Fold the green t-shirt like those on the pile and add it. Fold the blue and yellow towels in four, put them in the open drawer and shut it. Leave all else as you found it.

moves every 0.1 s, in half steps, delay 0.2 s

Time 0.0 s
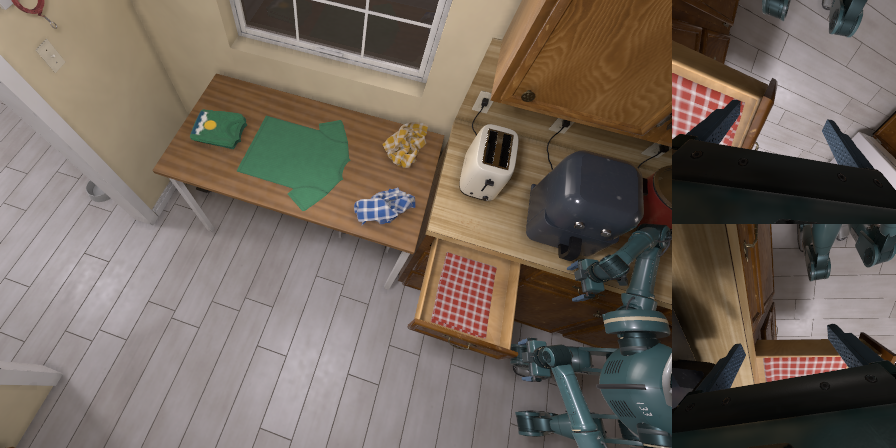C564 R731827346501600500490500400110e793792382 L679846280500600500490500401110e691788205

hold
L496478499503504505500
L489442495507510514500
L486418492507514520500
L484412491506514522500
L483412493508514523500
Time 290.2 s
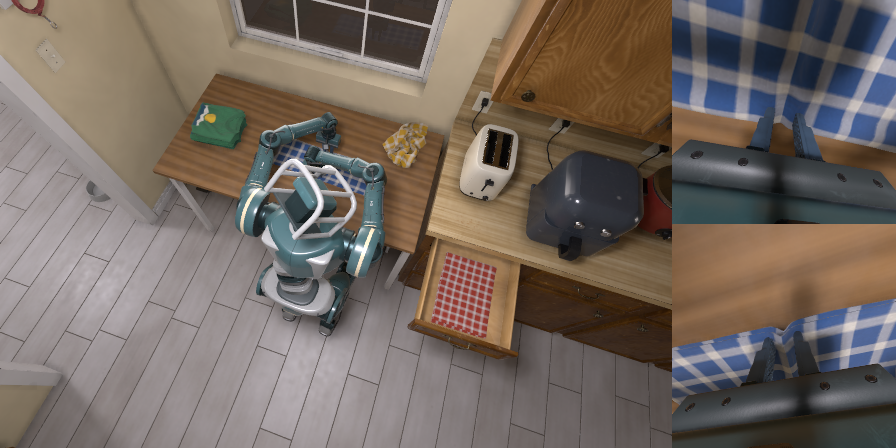C564 R486867488507598518407500536021e543792440 L498867520498600494406500535021e439797480

L501510498500500500500
R499506502498500501494 L501508498500500500495
hold
L498508499
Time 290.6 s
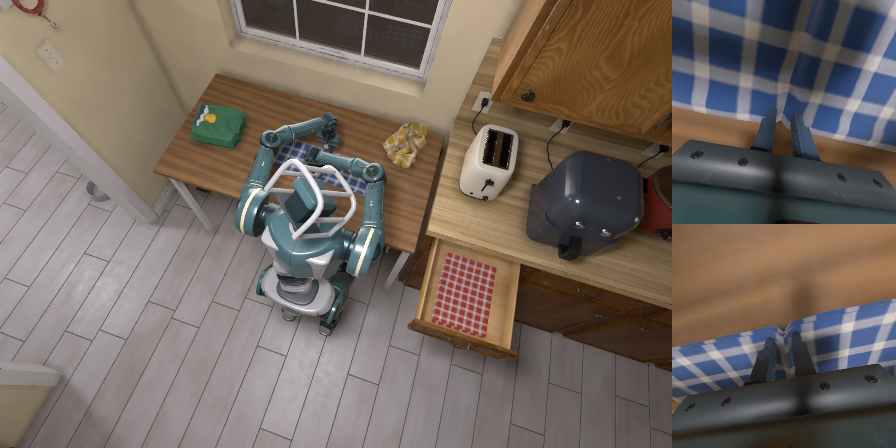C564 R486867488507598519407500536016e543792440 L499867520498600494406500535017e439797480

R500508500
R500508500500500500495 L498508499498500499495
hold
hold
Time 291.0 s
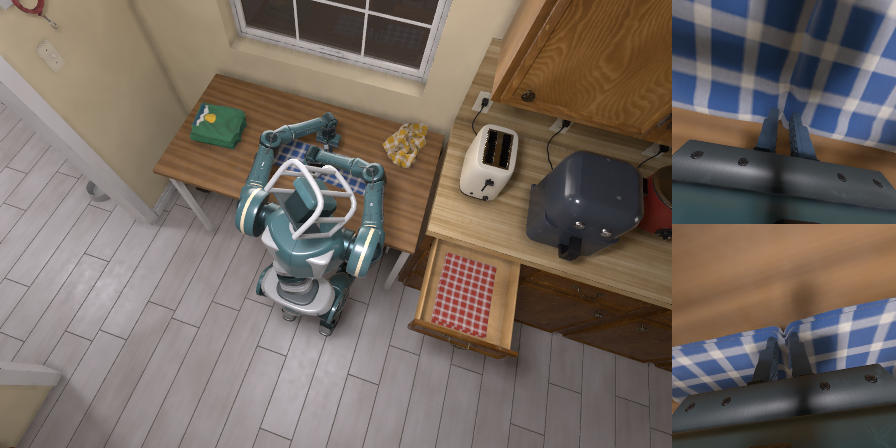C564 R486867488507598518407500536014e543792440 L498867520498600494407500535011e439797481

R500506500
R500506500500500500493 L500510500500500500494
R500508500500500500493 L500508500500500500494
R498508499499500502495
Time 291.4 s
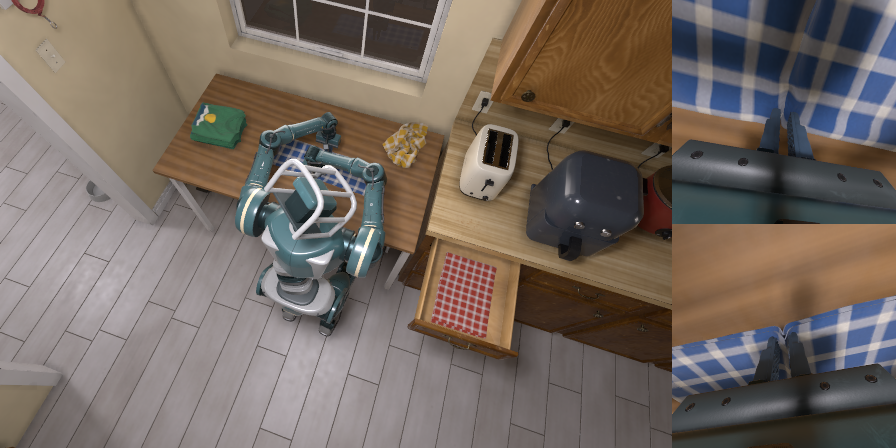C564 R486867488507598518407500536010e543792440 L498867520498600494406500535001e439797481

R498508499499498502495
hold
hold
R498508499498500499500
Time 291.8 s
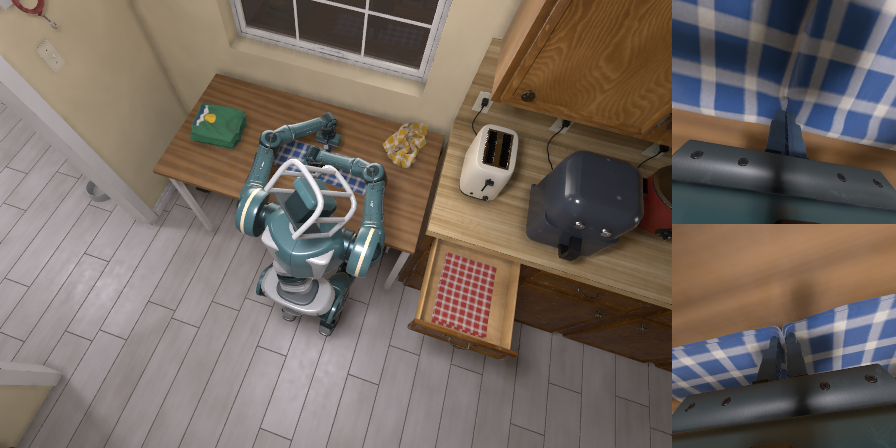C564 R486867488506598519407499536008e544792440 L498867520498600494406500535001e439797481

hold
L500510500
hold
L500508500
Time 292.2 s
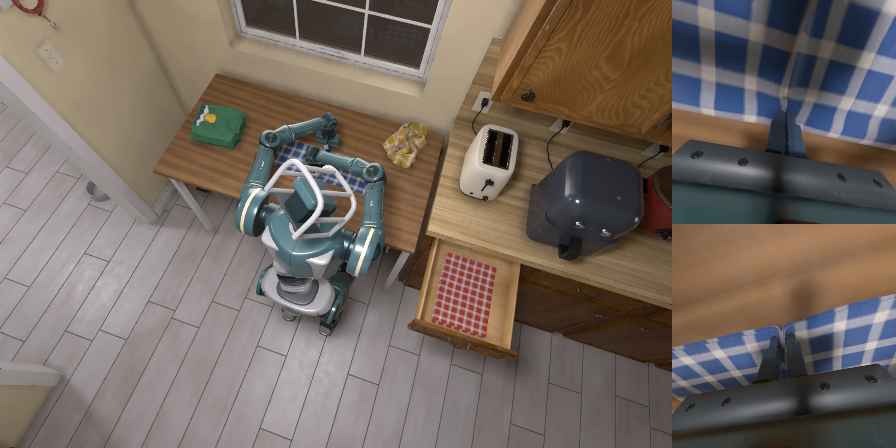C564 R486866488507598518407500536008e543792440 L498867520498600494406500535001e439797481

R499508498
hold
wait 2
R499510498 L500510500
hold
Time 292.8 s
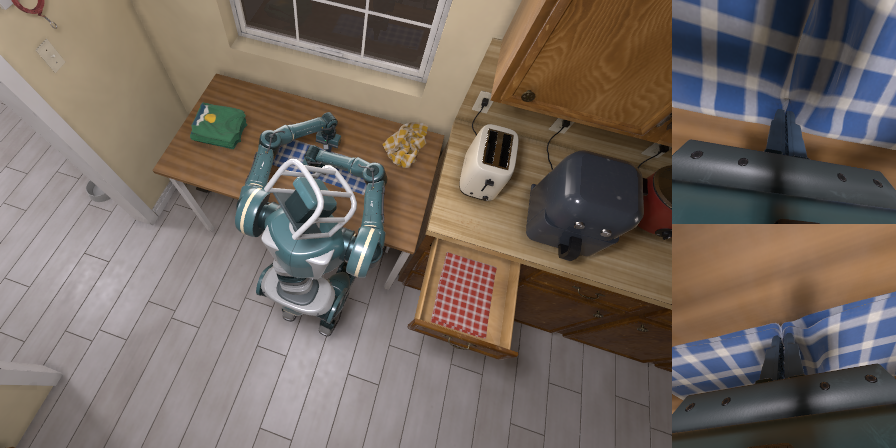C564 R486867488507598519407500536003e544792440 L498867520498600494406500535001e439797481

L500508500
R499508498
hold
R499508498
hold
hold
hold
R499510498
hold
R499508498
hold
L500510500
hold
L500508500
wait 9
L500510500
hold
L500508500
R499510498
hold
R499508498
hold
hold
hold
hold
L500510500
hold
L500508500
hold
hold
hold
R499506498 L500502500500500500506
R497504497 L500496500502500499507
R497502497 L500490500505500497500
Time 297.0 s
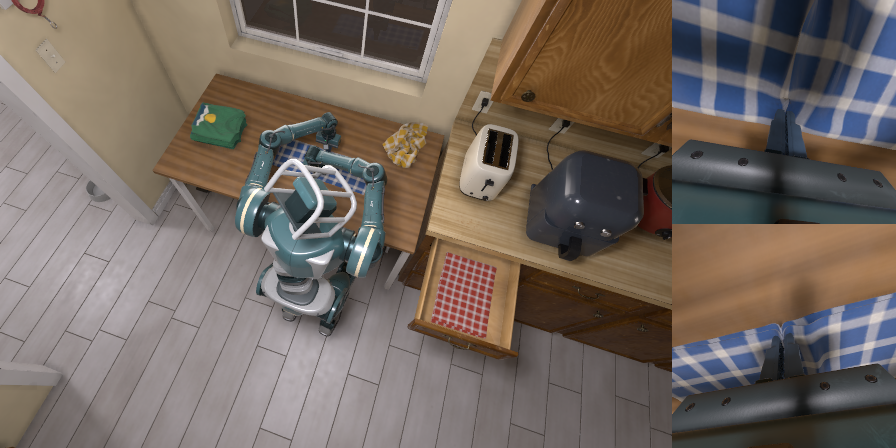C564 R486867489507598519407500536003e544792440 L498867520498600494407500535001e439797481

R497498495498498501500 L498484499505498497513
R499494496 L498482499
R501488498 L501484498502500501518
R499484498 L501484498
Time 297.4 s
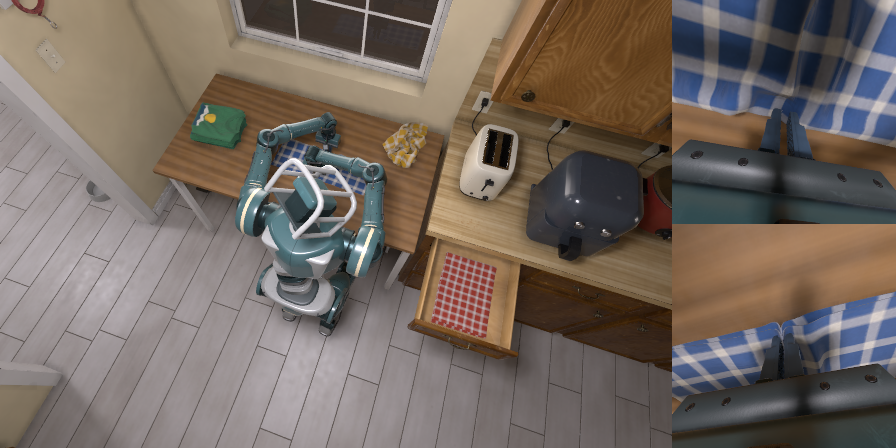C564 R485866488506598517406500535003e544792440 L498865520500600497406501535018e436795481

R499484498 L499486498500500500519
R499486498 L499486498
R501486498 L499486498
hold
